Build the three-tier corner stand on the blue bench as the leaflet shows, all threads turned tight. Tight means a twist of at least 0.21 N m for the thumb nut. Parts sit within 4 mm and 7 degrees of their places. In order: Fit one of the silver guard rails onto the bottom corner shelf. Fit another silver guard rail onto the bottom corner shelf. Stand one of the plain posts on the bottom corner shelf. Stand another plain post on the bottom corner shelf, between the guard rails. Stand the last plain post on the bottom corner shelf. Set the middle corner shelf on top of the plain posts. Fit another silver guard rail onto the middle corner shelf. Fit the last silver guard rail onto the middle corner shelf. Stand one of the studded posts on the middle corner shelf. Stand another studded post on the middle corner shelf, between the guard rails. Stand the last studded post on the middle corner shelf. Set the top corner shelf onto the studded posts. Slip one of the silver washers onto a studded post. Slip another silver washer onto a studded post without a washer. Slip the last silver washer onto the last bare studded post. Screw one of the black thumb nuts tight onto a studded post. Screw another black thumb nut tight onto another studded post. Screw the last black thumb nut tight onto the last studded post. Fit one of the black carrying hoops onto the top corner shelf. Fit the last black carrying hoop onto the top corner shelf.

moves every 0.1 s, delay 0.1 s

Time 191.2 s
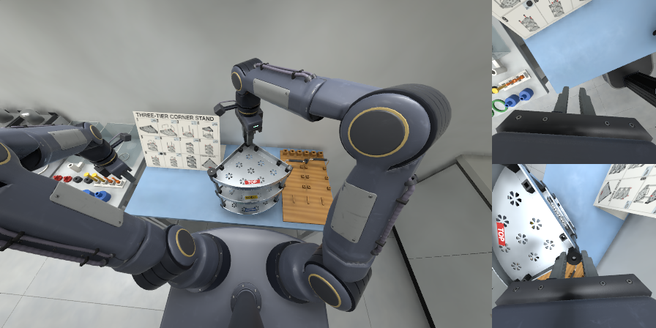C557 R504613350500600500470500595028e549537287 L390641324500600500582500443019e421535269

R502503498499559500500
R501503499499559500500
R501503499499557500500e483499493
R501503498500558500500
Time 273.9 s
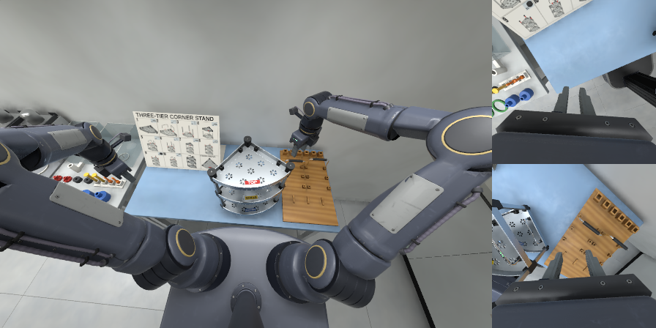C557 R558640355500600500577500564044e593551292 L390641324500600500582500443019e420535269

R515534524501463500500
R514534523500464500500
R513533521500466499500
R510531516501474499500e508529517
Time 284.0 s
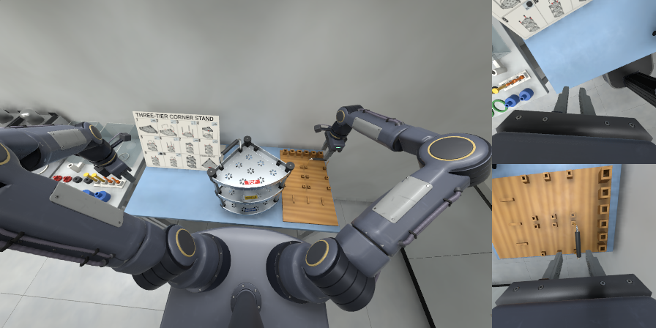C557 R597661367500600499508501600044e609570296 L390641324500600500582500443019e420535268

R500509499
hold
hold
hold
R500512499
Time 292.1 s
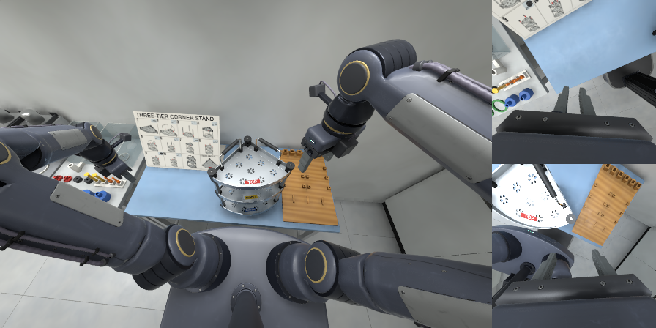C557 R547589306499600500590500543069e581533236 L390641324500600500582500443019e420535269

hold
hold
R501499498
hold
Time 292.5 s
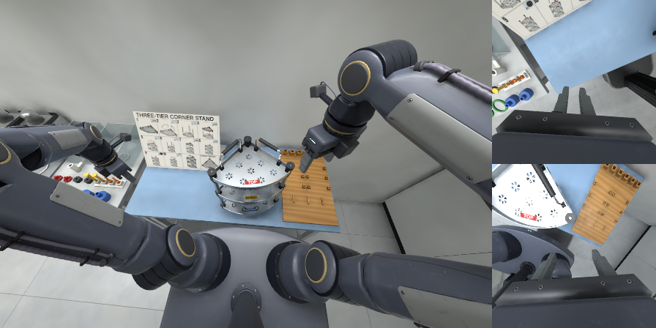C557 R547589306500600500590500543069e580533236 L390641324500600500582500443019e420535269

hold
hold
hold
hold
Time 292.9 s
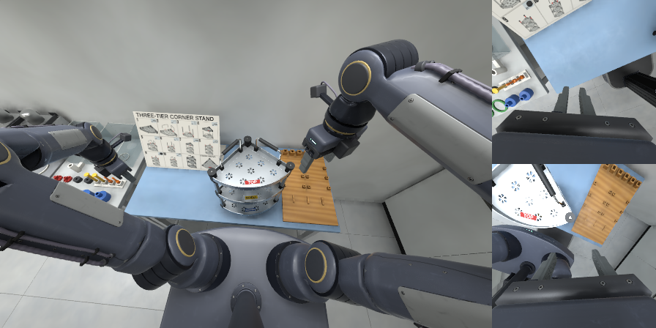C557 R547589306500600500590500543069e580533235 L390641324500600500582500443019e420535269

hold
hold
hold
hold
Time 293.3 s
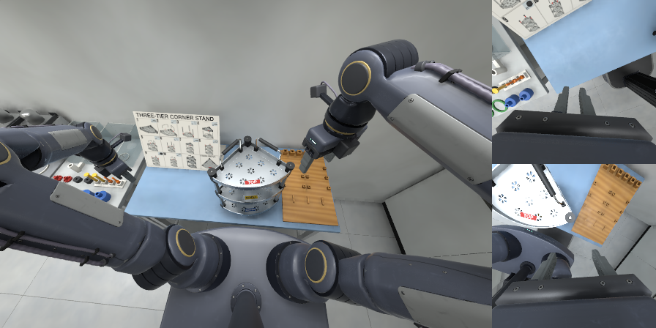C557 R547589306500600500590500543069e580533235 L390641324500600500582500443019e420535269

done
